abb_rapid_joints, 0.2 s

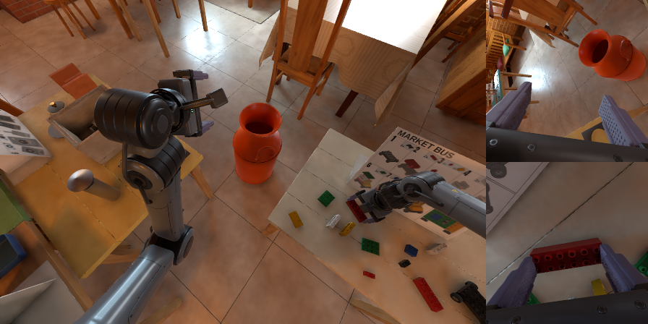R joints 57 77 -91 95 -58 -10 -5, 359 -494 31, 0 0 -100, -94 -35 0, 89. L joints 35 -9 -17 126 6 -110 100, 540 74 481, 74 -27 -61, -64 -2 -77, 94. Torso joints 427. Base. Camera 222 -3 799, 44 -2 -90, -5 -100 0
T_ROB_R: MoveAbsJ [57.2,76.6,-90.7,95.5,-57.9,-10.1,-4.7], vmax, fine, tool0;
T_ROB_R: g_MoveTo 88.8;
T_ROB_L: MoveAbsJ [35.3,-9.1,-17.4,126.2,5.8,-110.1,100.4], vmax, fine, tool0;
T_ROB_L: g_MoveTo 94.0;
Set_torso [427.0];
Set_base [0.0,0.0,0.0];

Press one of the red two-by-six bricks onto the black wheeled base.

T_ROB_R: MoveAbsJ [57.1,76.5,-90.8,95.5,-57.8,-10.2,-4.5], vmax, fine, tool0;
T_ROB_R: g_MoveTo 78.7;
T_ROB_L: MoveAbsJ [35.3,-9.1,-17.3,126.2,5.8,-110.2,100.4], vmax, fine, tool0;
Set_base [-0.1,-0.1,0.0];
